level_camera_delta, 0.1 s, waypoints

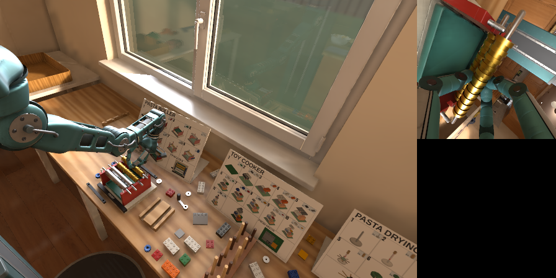R -271 782 705, -52 51 -68, -32 -86 -40, 12, tips 0 -31 152, 5 3 152, -5 3 149. Base. Camera 918, 6 64 76, 99 -10 0

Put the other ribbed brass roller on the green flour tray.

R499504501500500500513t500532484i466480466m529483473 B500500500
